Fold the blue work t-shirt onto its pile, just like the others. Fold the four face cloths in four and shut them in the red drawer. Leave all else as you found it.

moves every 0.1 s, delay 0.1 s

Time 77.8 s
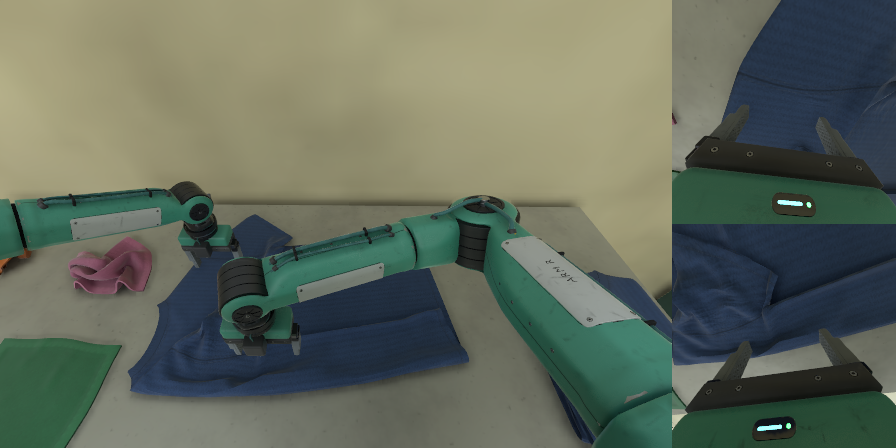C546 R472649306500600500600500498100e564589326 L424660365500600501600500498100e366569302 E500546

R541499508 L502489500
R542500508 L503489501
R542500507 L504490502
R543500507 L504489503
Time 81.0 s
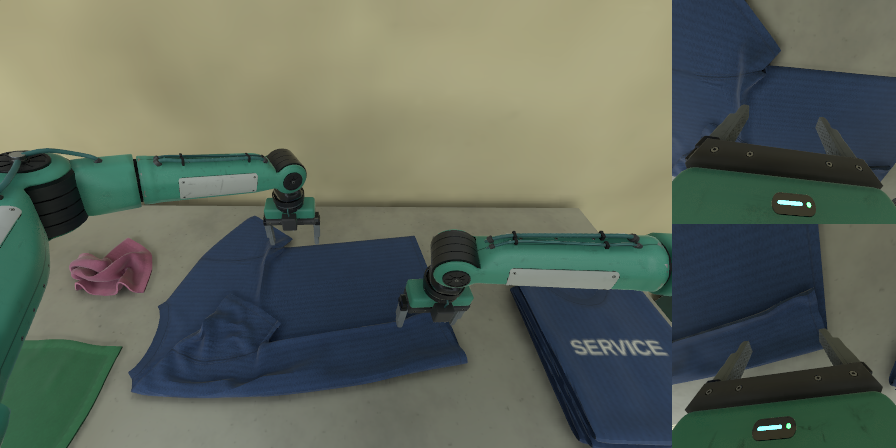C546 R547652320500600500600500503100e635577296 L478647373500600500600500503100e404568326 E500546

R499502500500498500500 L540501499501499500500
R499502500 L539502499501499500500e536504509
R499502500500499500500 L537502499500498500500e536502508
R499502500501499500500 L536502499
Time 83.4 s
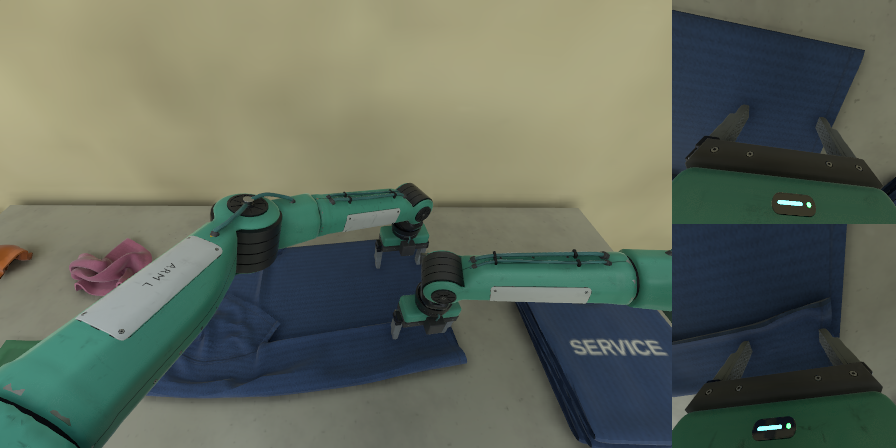C546 R547666321500600500599500511100e632584297 L542667370500600500599500511100e465586324 E500546

hold
hold
R498499499 L498499499
L497499499
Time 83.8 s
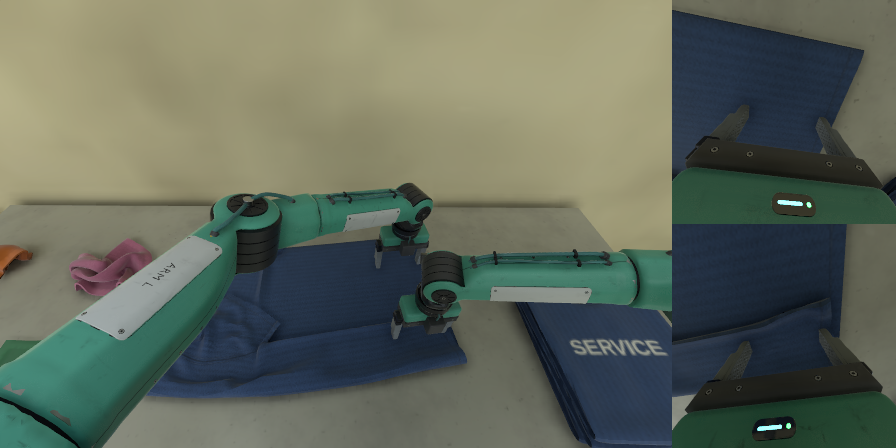C546 R547666321500600500599500511100e632584297 L542667370500600500599500511100e465586324 E500546

hold
hold
hold
R499500499 L499500499
R499502499 L499502499
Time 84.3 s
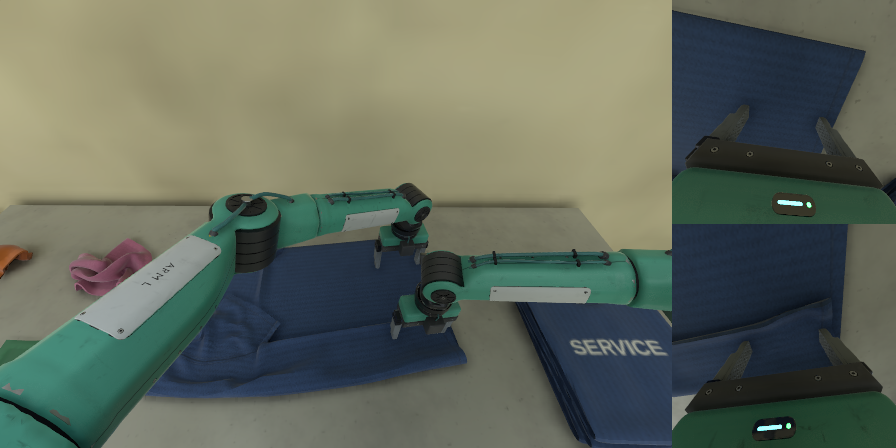C546 R546666321500600500599500511100e631584297 L541667371500600500599500511100e465586324 E500546

R499503499 L499503499
R499502499 L499502499
R499501499 L499501498
R499501499 L499501498
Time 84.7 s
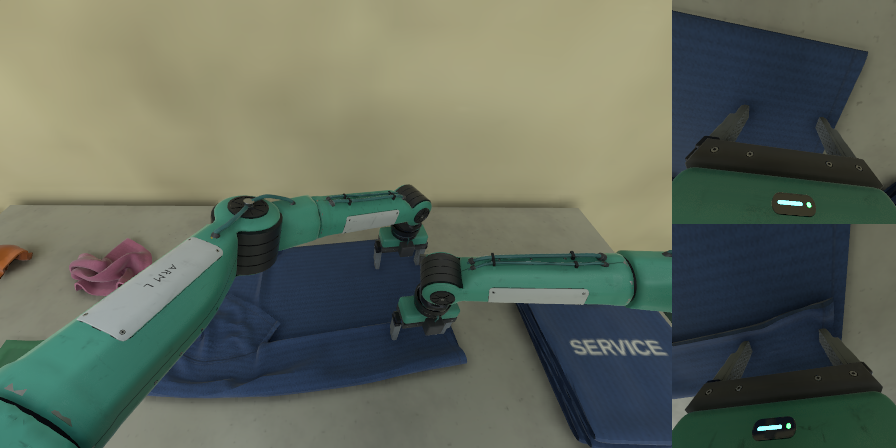C546 R546667321500600500599500511100e631585297 L541669371500600500599500511100e465586323 E500546

hold
R499501499 L499500499
L499501499
R500501499
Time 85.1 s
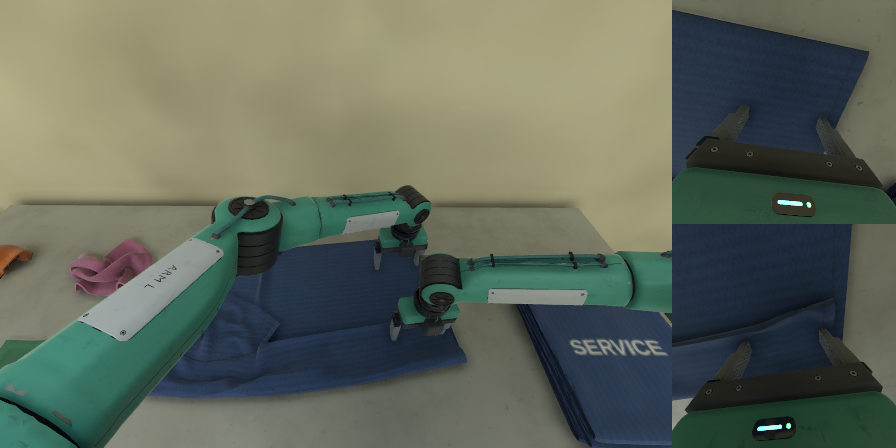C546 R546668321500600500599500511100e631585297 L541669371500600500599500511100e466587323 E500546

R500500498500501500500 L500500497500501500500
R500500497500502500500 L501500496500502500500
R500500494500503500500 L503500493500503500500
R501500490500503500500 L506500490500503500500
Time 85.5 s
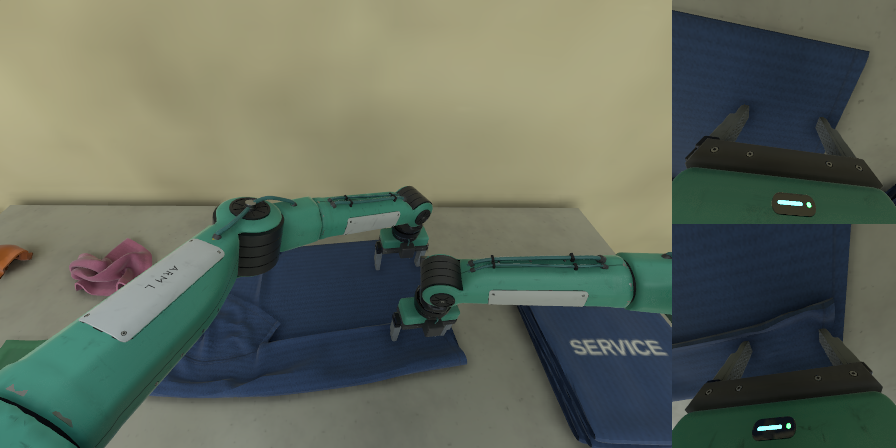C546 R547668320500600500600500509100e632585296 L542669370500600500600500509100e466587323 E500546

R502500488500503500500 L508500488500503500500
R502500488500503500500 L508500488500503500500
R502500489500503500500 L507500488500503500500
R501500490500503500500 L506500488500503500500
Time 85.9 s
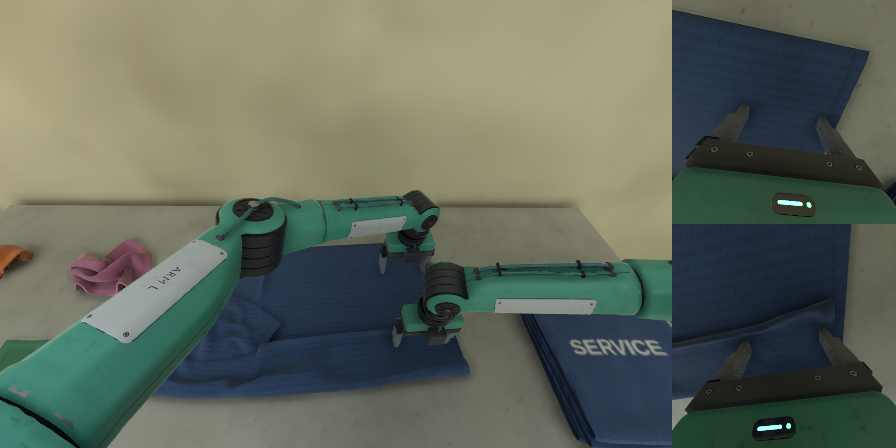C546 R548668316500600500600500504100e633586294 L545669366499600500600501504100e467587323 E500546

R500500490500503500500 L506501487500503500500
R500500490500503500500 L506501487500503500500
R501501490500503500500 L506500489500503500500
R501500490 L505500491500503500500
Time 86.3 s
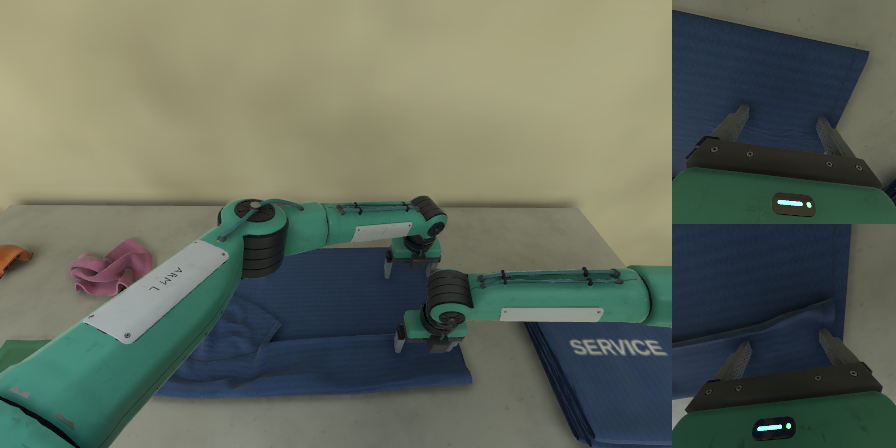C546 R548668313500600501600500500100e634587293 L548669361499600500600501500100e468587322 E500546

R500500490499502500500 L503501494
R499501490 L500501496500501499500
R499500490 L499500498
R499500489
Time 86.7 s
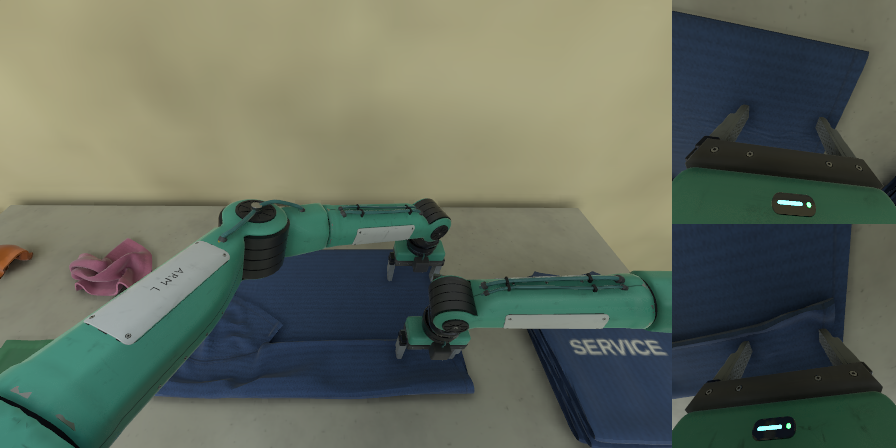C546 R548668309500600500600500498100e635588292 L549669360500600501600500498100e468587322 E500546

R500500489
R500500489
R499501489500500500500
R498501489
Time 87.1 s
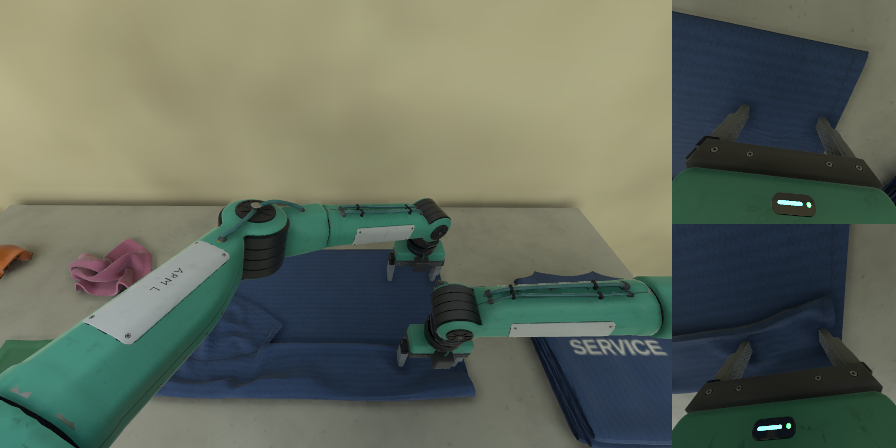C546 R548669305500600500600500498100e636588290 L549669360500600500600500498100e468587322 E500546

R499500488
R499500488 L499501499500500500500
R499500488
R499501488 L499500499
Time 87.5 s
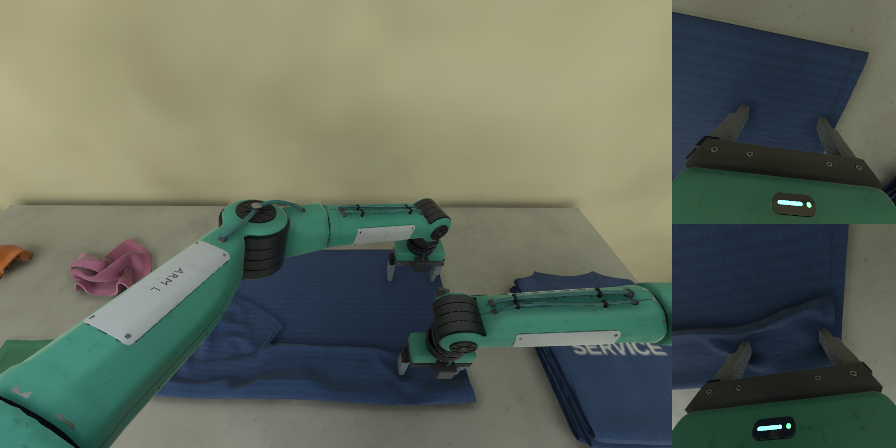C546 R548668301500600500600500498100e636589289 L549669360500600500600500498100e468587322 E500546

R499501488
R499500487
R500500490
R500501494
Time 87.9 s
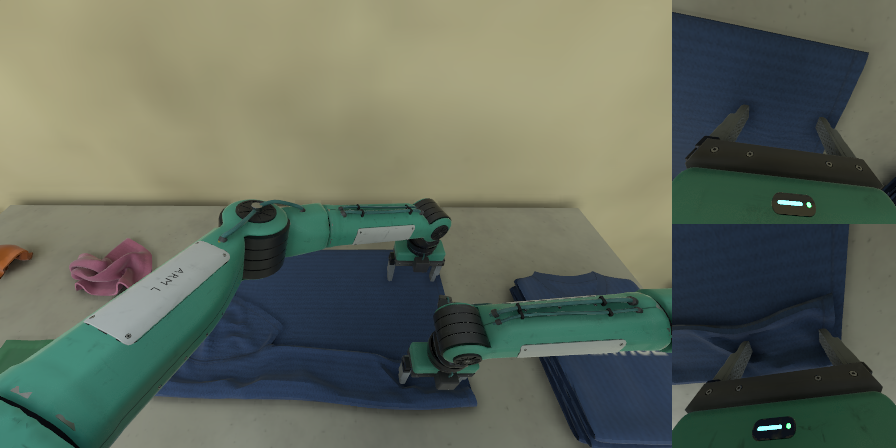C546 R548669297500600500600500498100e637590288 L549669360500600500600500498100e468587322 E500546

hold
hold
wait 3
R499495498
R499489498
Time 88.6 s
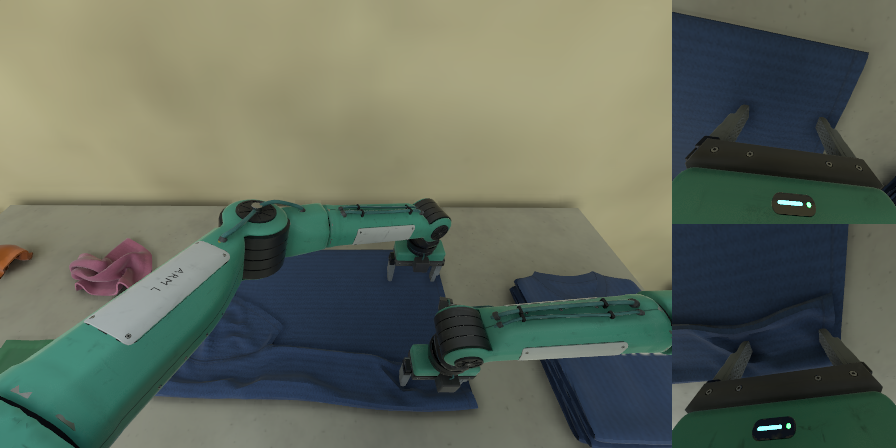C546 R548668296500600500600500498100e637590288 L549669360500600500600500498100e468587322 E500546

R499485499
R500483501 L499499499
R501481503 L499494499
R502480507 L499488499
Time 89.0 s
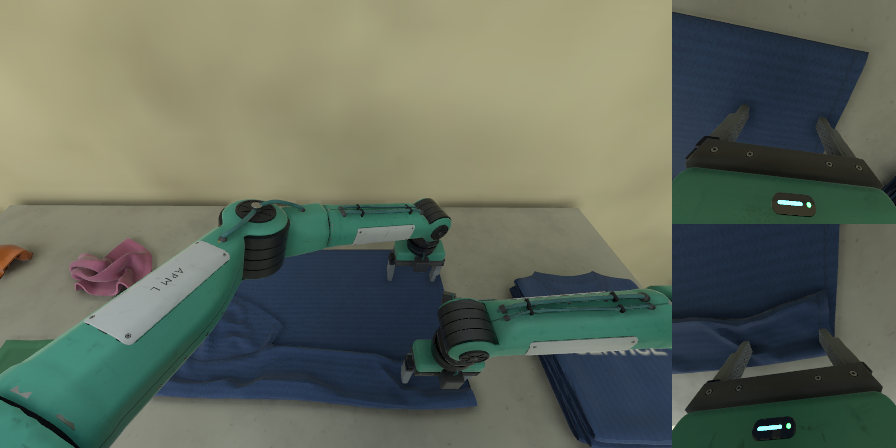C546 R548661297500600500600500498100e638587288 L549669360500600500600500498100e468587322 E500546

R504481511 L499482499
R506483513500500500496 L498480500500500500497
R507487514 L495480501
R508490515500500499497e504488499 L490483502500500500494
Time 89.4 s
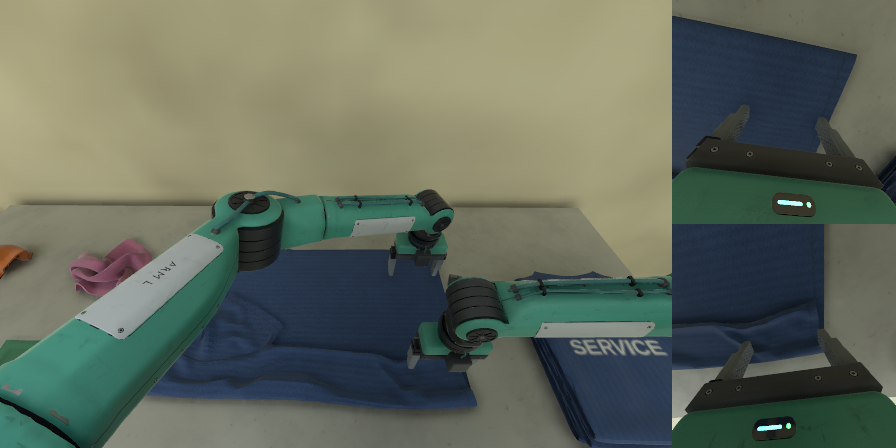C546 R550655301500600500600500498096e640583287 L548662360500600500600500498097e466584324 E500546

R508492516e504489499 L482485505
R507493516500500500497e505490497 L474486509500500500497
R507493517 L468486511
R508494517500500500496 L463486512500500500497
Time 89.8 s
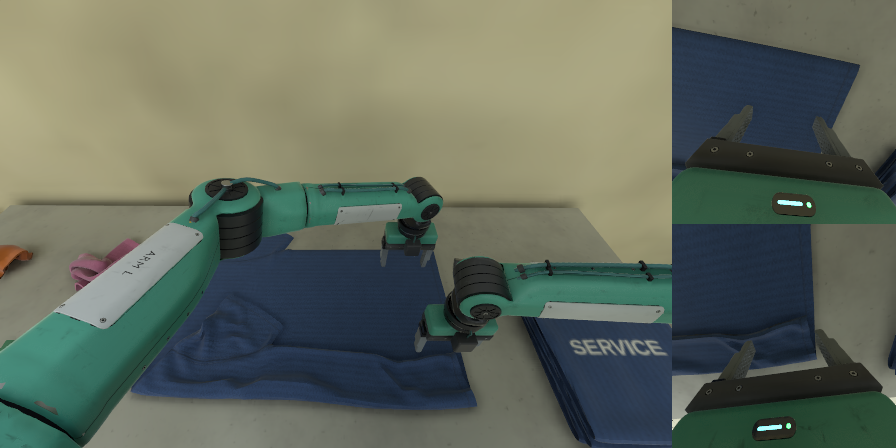C546 R554652309500600500600500498090e642578286 L539656364500600500600500498090e456580327 E500546

R509494518 L459487514e465490507
R508495519501500500497 L456488515500500500496e465490506
R507496520 L454490515e464491504
R506497520500500499497 L454492516499500500497
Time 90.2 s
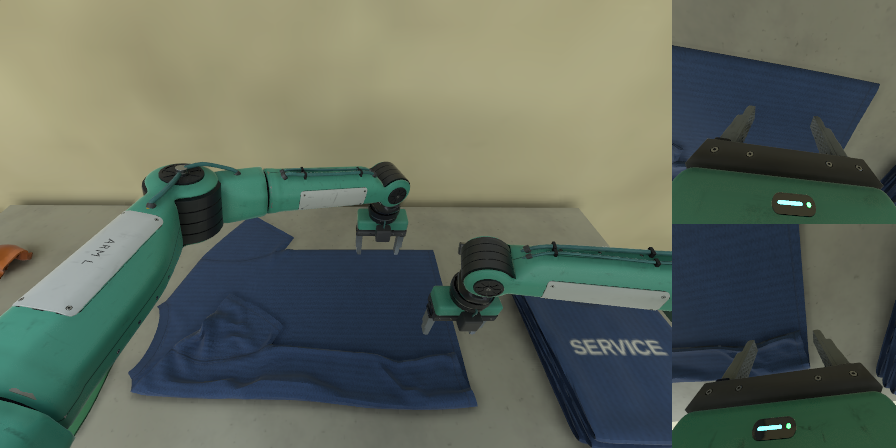C546 R558650317499600500600501498083e643576285 L521651370500600501600500498083e440575330 E500546

R505497521 L456495516
R504498522500500500495 L458496515500500500495
R503499523 L460497514
R502499523501500500494 L461498514500500500495e477498498
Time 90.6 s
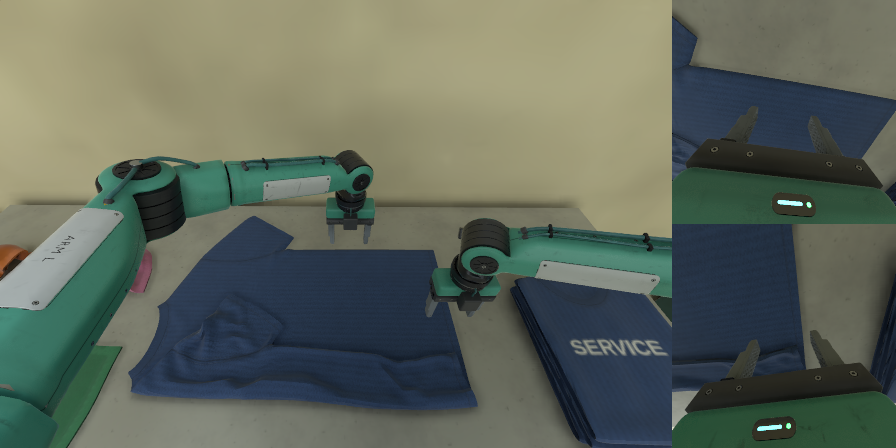C546 R561649326500600499600500498075e642575287 L504649377500600500600500498075e426574330 E500546

R501499524 L461499514e479497498
R501500525500500499495 L461500514500500500494
R501500525 L461500514
R501500527500500500495e491498512 L460500515500500500495
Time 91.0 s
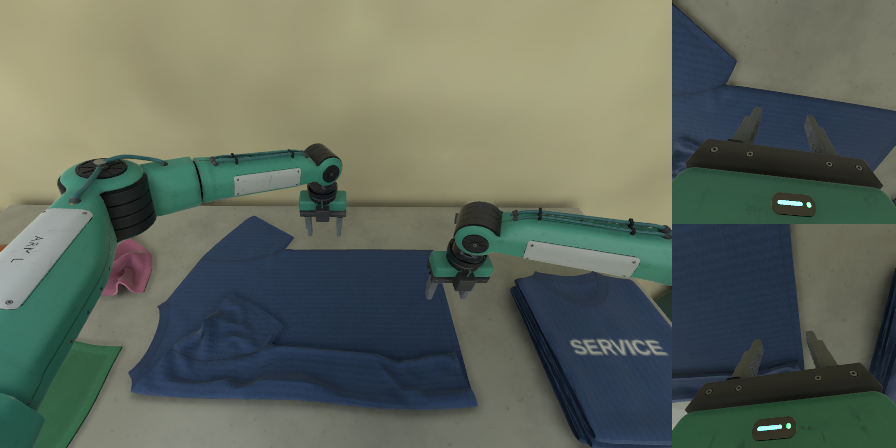C546 R562649337500600499600500498064e639575291 L488649384500600500600500498064e416573328 E500546

R501500528501500500500e489499513 L460500515
R501501529501500500495e489499513 L459501516500500500495
R501501529 L459501516
R501501530500500500494 L459501516501500500495
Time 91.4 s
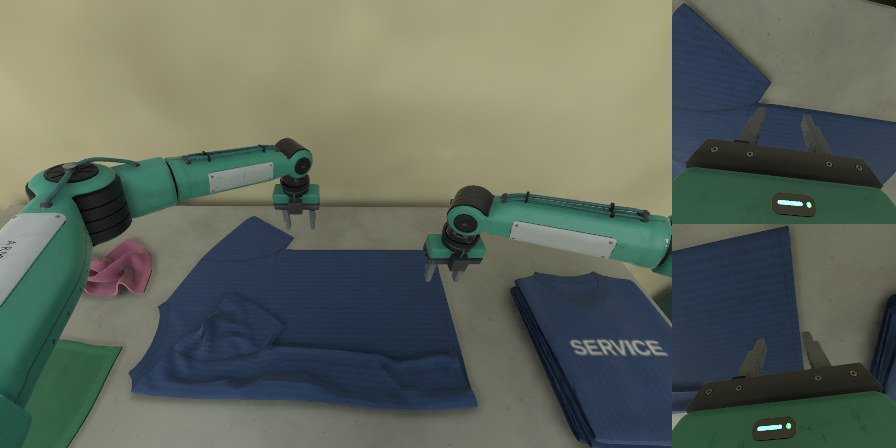C546 R563650350500600500600500498054e636575295 L472650391500600500600500498054e408574326 E500546

R500502531 L459502516
R500503532501500499495 L458502516500500501494e491501497
R500503532 L458503517e495500498
R501503533501500500495 L457503517500500500495e495502498
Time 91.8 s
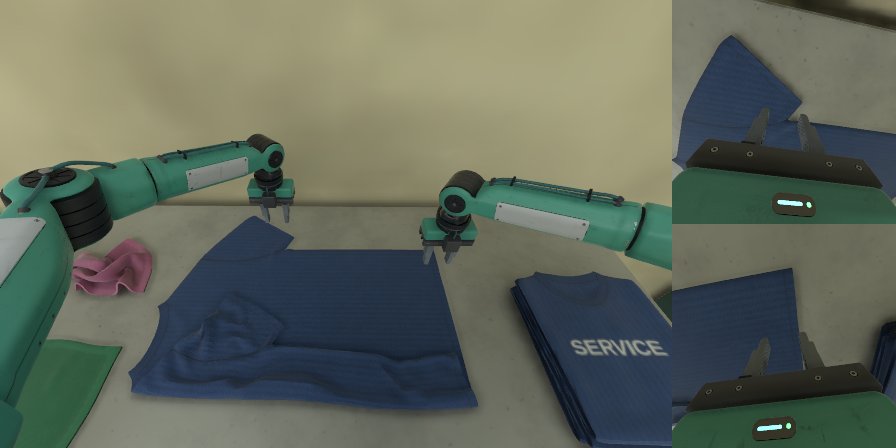C546 R563651361500600500600500498043e631576300 L457651397500600500600500498043e403574325 E500546

R501504534 L457504517
R500505532 L460505516
R499502521 L474503510
R500500507
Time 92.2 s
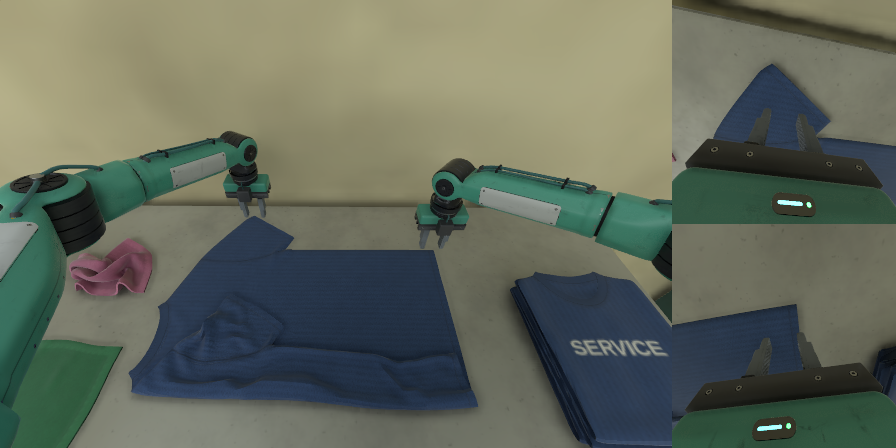C546 R563653376500600500600500498038e623578306 L440654405500600499600500498038e400576323 E500546

hold
hold
hold
hold
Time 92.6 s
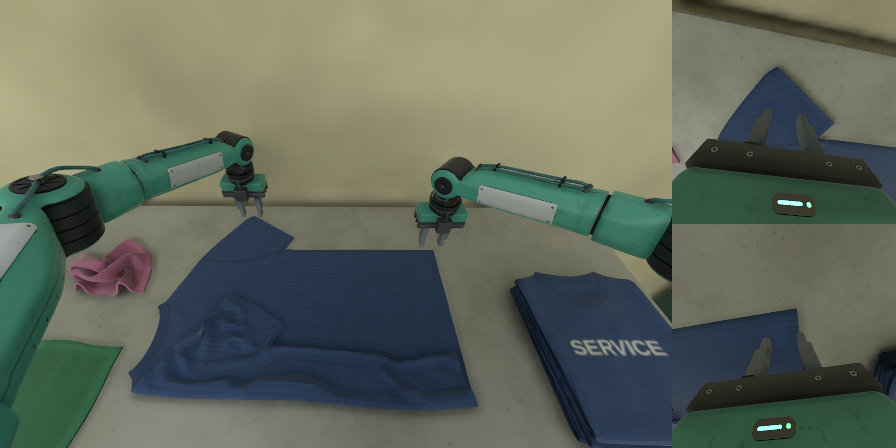C546 R563653376500600500600500499038e623578307 L439653405500600500600500497038e400575323 E500546

L500500499
L500500499
hold
hold
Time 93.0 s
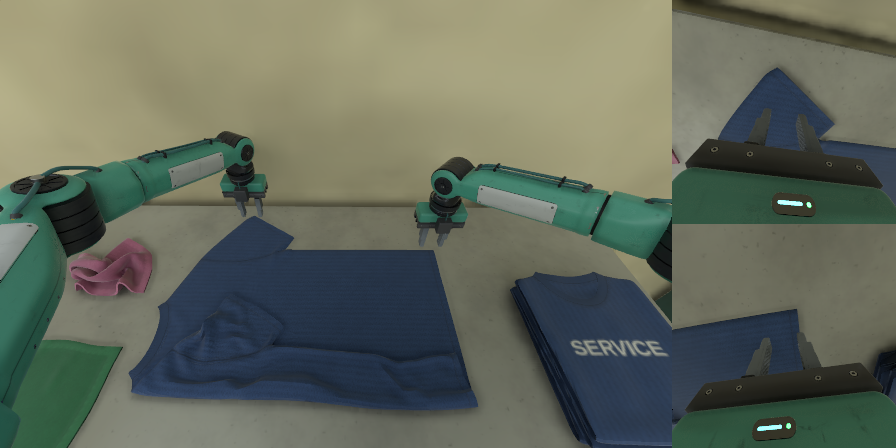C546 R563653376500600500600500498038e623578307 L439654405500600500600500498038e400576323 E500546

R500505501 L499506502
R500512503500500500497 L497513504501499500497
R500516504 L496516506
R499516504 L496516506
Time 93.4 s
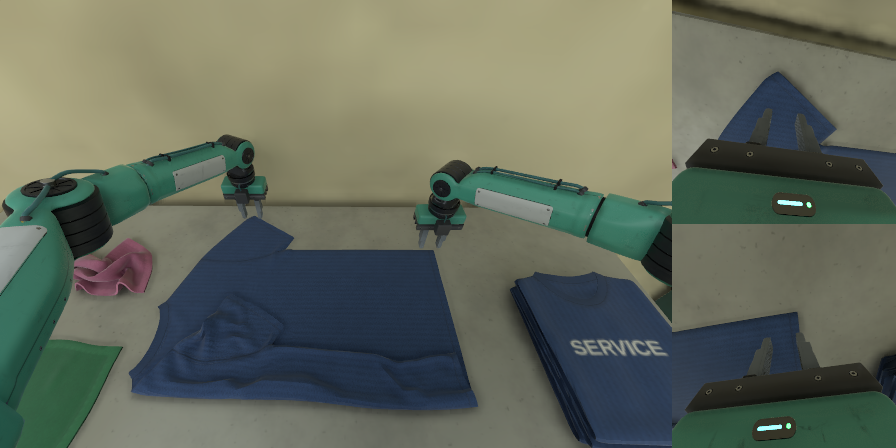C546 R564658377500600500600500498035e622580307 L438658407500600500600500498035e403578323 E500546

R499516503e490506506 L497515506
R500515503500500500500 L497515505
R500515504 L497515505
R499515503 L496515505
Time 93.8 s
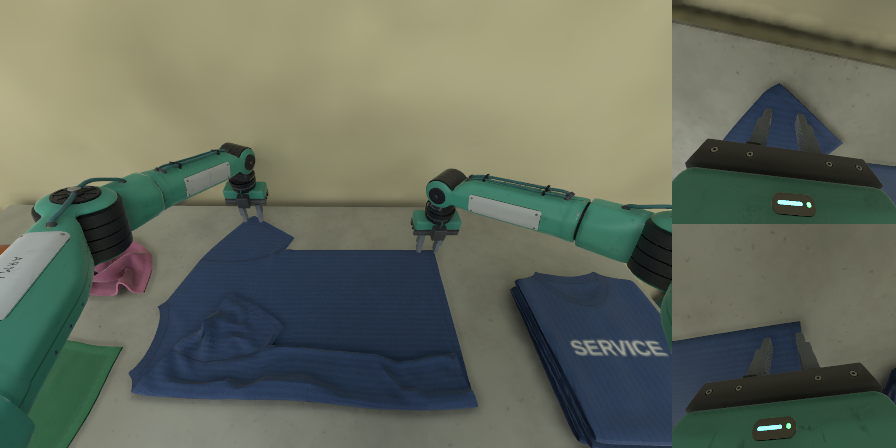C546 R564664379500600500600500498035e620582308 L437664409500600500600500498035e407582324 E500546

R500509502 L498509503
hold
hold
R499498498
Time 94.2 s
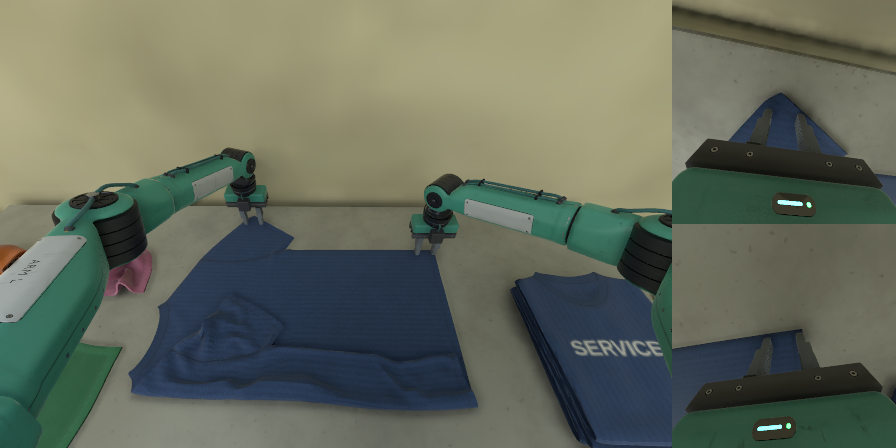C546 R564667380500600500600500498035e618584309 L437668411500600500600500498035e412585325 E500546

hold
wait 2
L500498498
hold
hold
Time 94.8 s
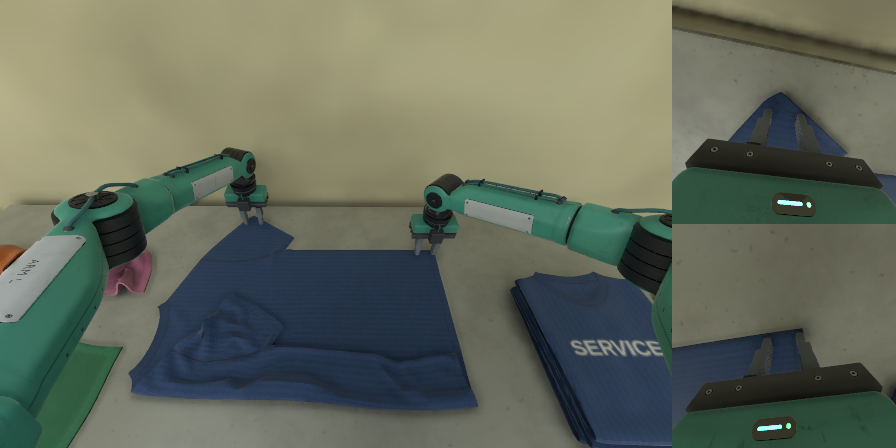C546 R563667380500600500600500498035e618584309 L437667411500600500600500498035e411585325 E500546

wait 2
R500500499 L500500498
R500503499 L500503498
R500505499 L500504498
R499504499 L500504498
